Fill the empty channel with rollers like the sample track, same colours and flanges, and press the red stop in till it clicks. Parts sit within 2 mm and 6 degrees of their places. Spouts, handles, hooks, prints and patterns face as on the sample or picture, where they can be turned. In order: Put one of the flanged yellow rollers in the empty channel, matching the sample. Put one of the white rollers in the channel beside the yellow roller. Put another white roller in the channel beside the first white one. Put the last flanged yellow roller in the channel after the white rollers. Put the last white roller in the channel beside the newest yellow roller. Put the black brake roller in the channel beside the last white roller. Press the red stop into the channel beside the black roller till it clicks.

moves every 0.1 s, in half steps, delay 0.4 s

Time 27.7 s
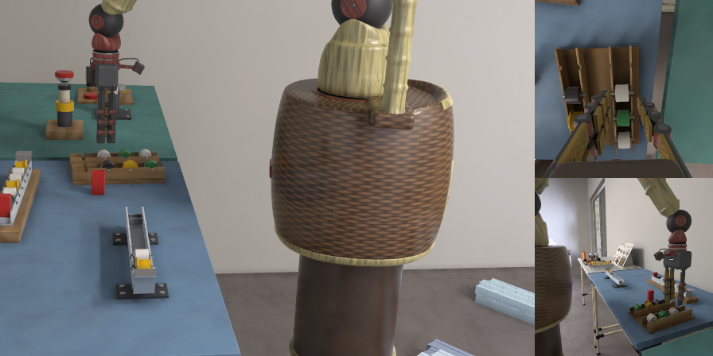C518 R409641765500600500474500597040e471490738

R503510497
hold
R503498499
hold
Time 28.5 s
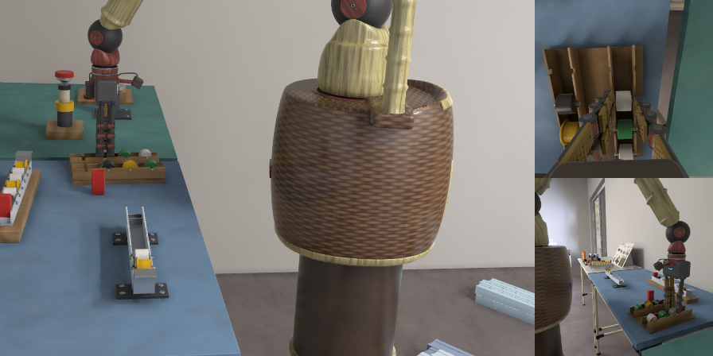C518 R409650764500600500474500597024e468496739

hold
hold
hold
R503484499
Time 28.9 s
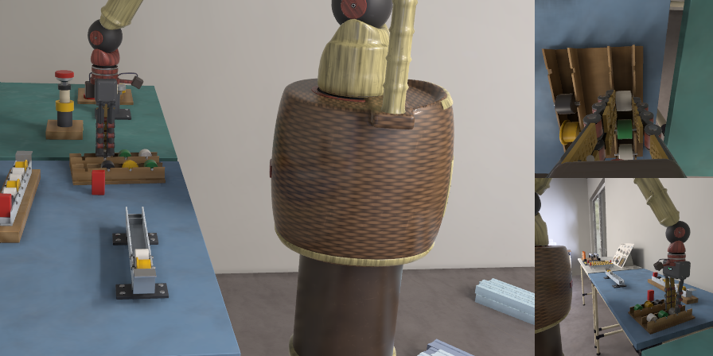C518 R409650764500600501474500597023e468496739

R503466497
R503440491
R509424475500498500500
R517424445500490500500
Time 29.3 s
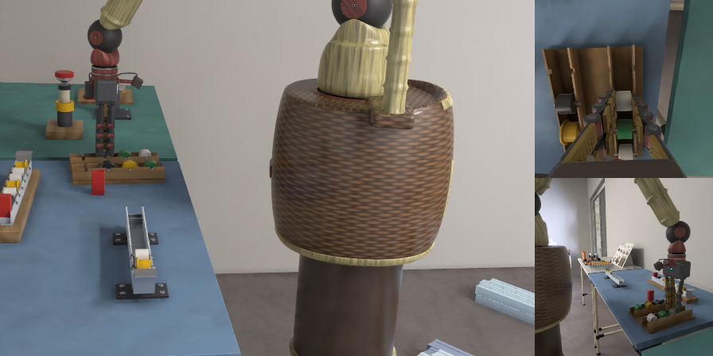C518 R409648764500600501474500597023e468496739

R527436416500482500500
R532458395501474498500
R533472387499468497500
R532486384499466497500
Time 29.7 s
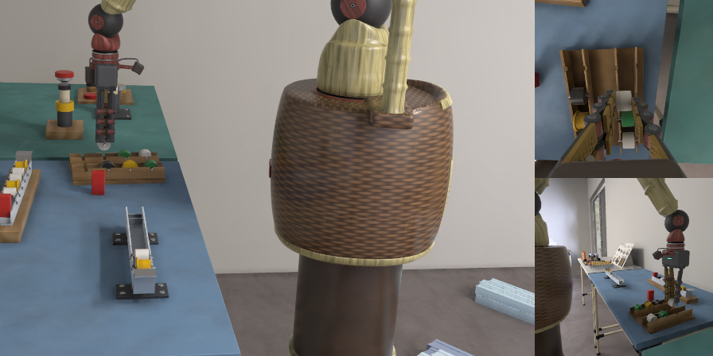C518 R410636759499600501472499596023e473485734

R531490386498466499500
R534496385498466499500
R534496383498466499500
R534498383498466499500
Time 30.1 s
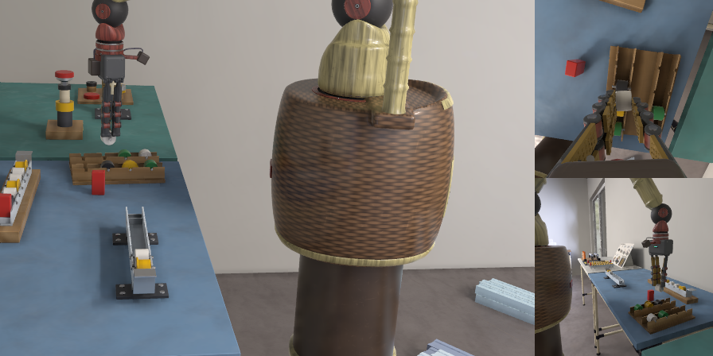C518 R417630735500600501450499587023e477476722

R534498385498466499500
R534498385498466499500
R534498385498464499500
R534498385498464499500
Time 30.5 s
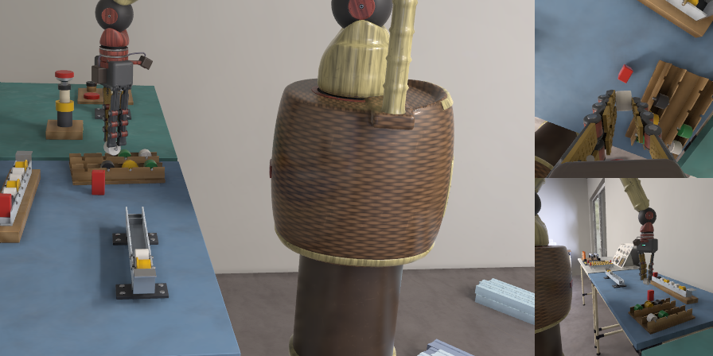C518 R422630714500600501433499574023e480472709

R534498385498466499500
R533496387496466499500
R533498387496466499500
R533498387498466499500
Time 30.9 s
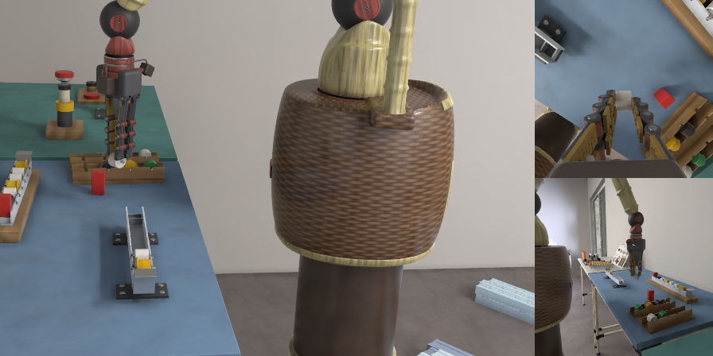C518 R429630691500600502417499556023e483470695

R534498385497466501500
R534496385497466501500
R533496387498466499500
R531496386498464499500
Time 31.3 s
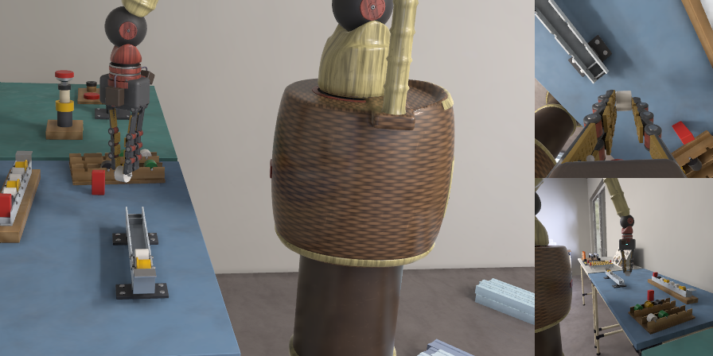C518 R435630668500600501406500535023e486469682

R532498384496464499500
R532500384496466499500
R533502387498468499500
R530514394498470499500
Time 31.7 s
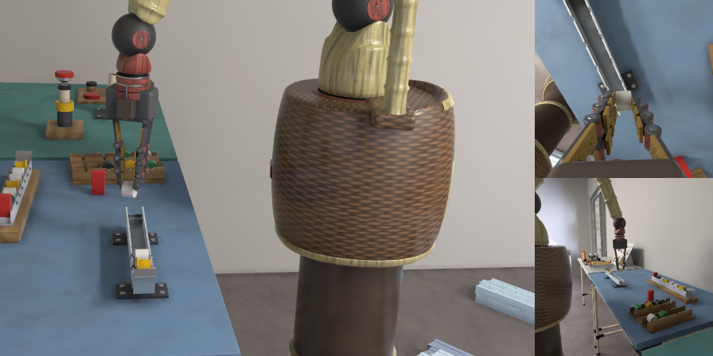C518 R443630642499600501400499508023e491470669

R528524406498474499500
R518532436
R509530467498494499500
R503518492
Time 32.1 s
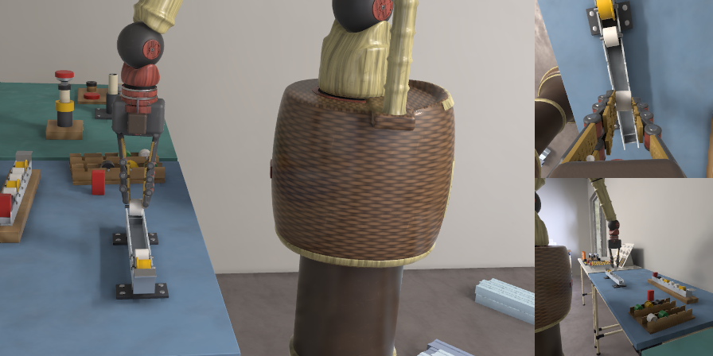C518 R449632620500600501401500486023e494473656

hold
R501496503
hold
hold
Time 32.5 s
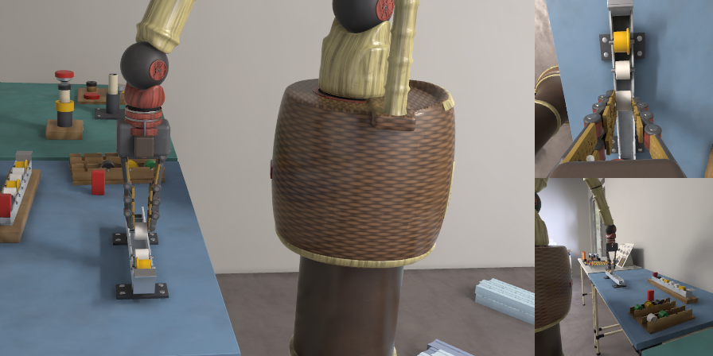C518 R451638613501600501402501481023e493478650

hold
R499512502
R499526504
R501530504
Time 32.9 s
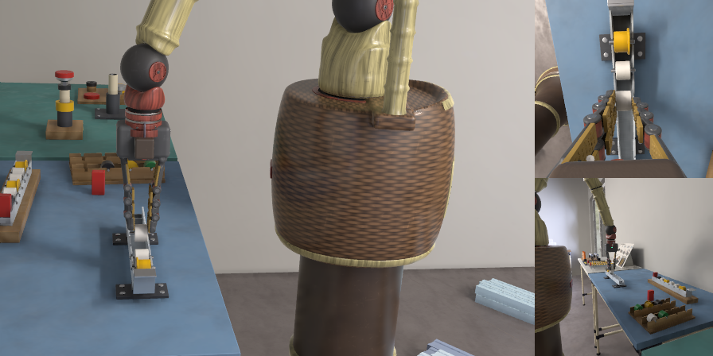C518 R451638613500600501402500482023e493479650

R501522503497500501500
R503514503
R503508503499500502514
R504508501
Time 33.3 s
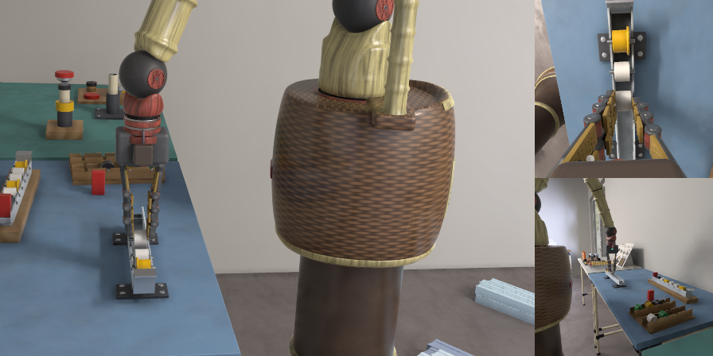C518 R450643613501600501402501482023e491482648

hold
hold
hold
hold
